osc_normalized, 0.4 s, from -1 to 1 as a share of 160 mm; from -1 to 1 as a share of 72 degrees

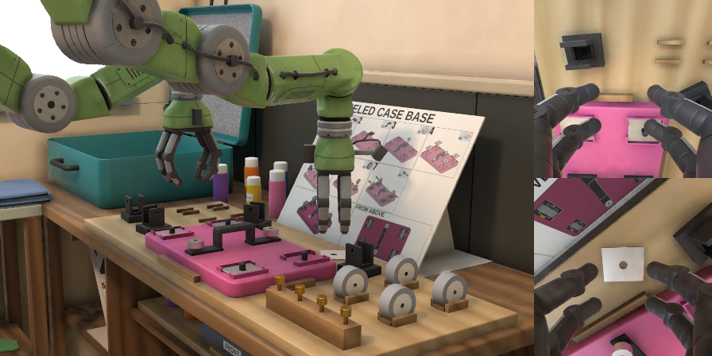R 623 -39 82, 0 0 -100, -57 -82 0, 43, tips 18 -30 147, 18 29 147, -18 29 146, -18 -29 146. L 483 242 131, -1 -1 -100, 100 -1 -1, 43, tips 19 29 147, 18 -29 147, -18 -29 147, -18 29 147. Base. Camera -167 -1060 404, 53 83 -19, 84 -54 0

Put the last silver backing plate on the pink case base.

[0.002, 0.003, -0.001, 0.000, 0.000, 0.000, 0.32, 0.000, 0.000, 0.000, 0.000, 0.000, 0.000, 0.000, 0.000, 0.000, 0.000, 0.000, 0.000, 0.050, 0.233, 0.015, 0.000, 0.000, 0.000, 0.32, 0.000, 0.000, 0.000, 0.000, 0.000, 0.000, 0.000, 0.000, 0.000, 0.000, 0.000, 0.000, 0.000, 0.000, 0.000]
